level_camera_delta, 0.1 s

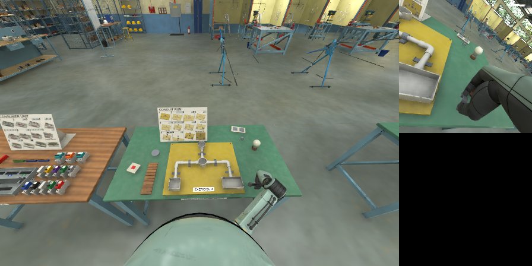R 366 837 373, -1 100 0, 34 0 94, 9, tips 19 37 148, 21 77 150, 8 53 79, -14 50 70. Base. Head 0 45. Camera 891, 0 71 71, 100 0 0

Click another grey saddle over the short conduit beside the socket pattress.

R486473510500525500491t501512497i501489497m500501497r500501498 B500500500
